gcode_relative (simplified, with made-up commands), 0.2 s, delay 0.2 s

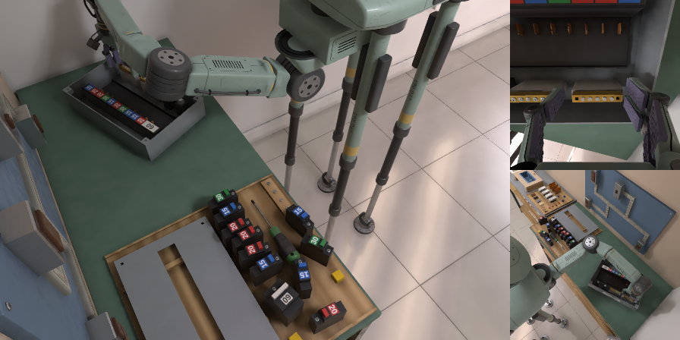R 583 -415 84, 0 0 -100, 33 -95 0, 82. Base. Camera 792 680 923, -32 -51 -80, -84 54 -1

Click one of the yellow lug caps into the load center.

G91 G1 X-7.5 Y44.7 Z14.0 A0.2 B0.3 C-5.5 S38.8
